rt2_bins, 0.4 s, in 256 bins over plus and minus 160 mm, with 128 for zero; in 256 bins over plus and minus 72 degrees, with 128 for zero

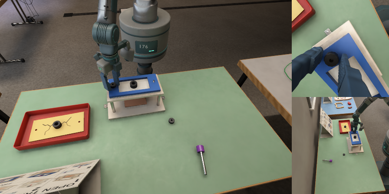R 527 -177 157, 1 0 -100, -71 70 -1, 39. Base. Camera 1069 -74 695, -64 5 -77, 7 100 1

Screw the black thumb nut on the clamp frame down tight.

0 125 117 128 128 129 213 146 128 128 128
